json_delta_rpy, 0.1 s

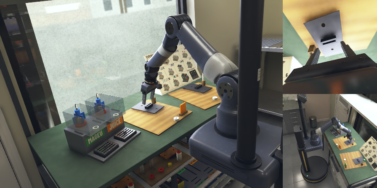R 673 -64 70, 27 6 -96, -23 97 0, 72. Base. Camera -348 718 620, 75 -55 -37, -62 -77 -13

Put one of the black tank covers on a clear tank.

{"arm": {"position": {"x": 0.2, "y": 0.7, "z": -9.3}}}
